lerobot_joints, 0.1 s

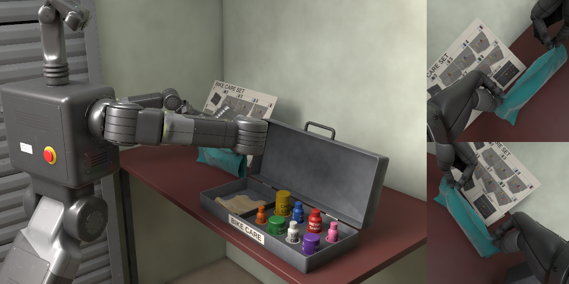R joints 77 46 -86 94 40 -52 58, 606 -199 111, 19 2 -98, 97 12 19, 0, tips 15 38 125, 25 50 126, 7 50 126, -10 43 56, -22 42 51. L joints 70 10 -66 59 53 -48 11, 668 -19 112, 15 -10 -98, -81 56 -18, 0, tips 15 -38 125, 24 -48 125, 7 -49 125, -10 -43 56, -22 -42 51. Torso joints 303. Base. Camera -780 -1042 736, 77 53 -34, 56 -83 -2
{"right_j1.pos": 76.8, "right_j2.pos": 45.5, "right_j3.pos": -86.2, "right_j4.pos": 94.2, "right_j5.pos": 39.6, "right_j6.pos": -51.7, "right_j7.pos": 57.8, "right_grip.pos": 0, "right_thumb_x.pos": 14.8, "right_thumb_y.pos": 38.5, "right_thumb_z.pos": 125.1, "right_index_x.pos": 24.8, "right_index_y.pos": 50.0, "right_index_z.pos": 125.7, "right_middle_x.pos": 6.9, "right_middle_y.pos": 50.0, "right_middle_z.pos": 125.7, "right_ring_x.pos": -10.0, "right_ring_y.pos": 43.2, "right_ring_z.pos": 55.7, "right_little_x.pos": -21.8, "right_little_y.pos": 41.9, "right_little_z.pos": 51.2, "left_j1.pos": 70.4, "left_j2.pos": 10.3, "left_j3.pos": -66.3, "left_j4.pos": 58.7, "left_j5.pos": 53.1, "left_j6.pos": -47.6, "left_j7.pos": 11.3, "left_grip.pos": 0, "left_thumb_x.pos": 15.1, "left_thumb_y.pos": -37.9, "left_thumb_z.pos": 124.9, "left_index_x.pos": 23.8, "left_index_y.pos": -48.4, "left_index_z.pos": 125.1, "left_middle_x.pos": 7.0, "left_middle_y.pos": -48.9, "left_middle_z.pos": 125.5, "left_ring_x.pos": -10.1, "left_ring_y.pos": -42.6, "left_ring_z.pos": 55.7, "left_little_x.pos": -21.7, "left_little_y.pos": -41.5, "left_little_z.pos": 50.6, "t1.pos": 303.4, "forward.pos": 0.0, "left.pos": 0.0, "turn_left.pos": 0.0}

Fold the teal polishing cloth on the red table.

{"right_j1.pos": 74.5, "right_j2.pos": 47.8, "right_j3.pos": -85.9, "right_j4.pos": 99.1, "right_j5.pos": 34.6, "right_j6.pos": -51.5, "right_j7.pos": 61.0, "right_grip.pos": 0, "right_thumb_x.pos": 20.0, "right_thumb_y.pos": 76.2, "right_thumb_z.pos": 105.5, "right_index_x.pos": 17.6, "right_index_y.pos": 30.7, "right_index_z.pos": 116.3, "right_middle_x.pos": 3.9, "right_middle_y.pos": 32.5, "right_middle_z.pos": 114.9, "right_ring_x.pos": -10.2, "right_ring_y.pos": 43.5, "right_ring_z.pos": 55.5, "right_little_x.pos": -21.3, "right_little_y.pos": 41.7, "right_little_z.pos": 51.5, "left_j1.pos": 67.5, "left_j2.pos": 14.4, "left_j3.pos": -66.5, "left_j4.pos": 66.9, "left_j5.pos": 47.6, "left_j6.pos": -47.6, "left_j7.pos": 17.5, "left_grip.pos": 0, "left_thumb_x.pos": 20.1, "left_thumb_y.pos": -75.4, "left_thumb_z.pos": 105.4, "left_index_x.pos": 17.7, "left_index_y.pos": -30.4, "left_index_z.pos": 116.1, "left_middle_x.pos": 3.6, "left_middle_y.pos": -32.0, "left_middle_z.pos": 115.0, "left_ring_x.pos": -10.6, "left_ring_y.pos": -42.0, "left_ring_z.pos": 56.2, "left_little_x.pos": -21.0, "left_little_y.pos": -40.7, "left_little_z.pos": 51.4, "t1.pos": 303.5, "forward.pos": 0.0, "left.pos": 0.0, "turn_left.pos": 0.0}
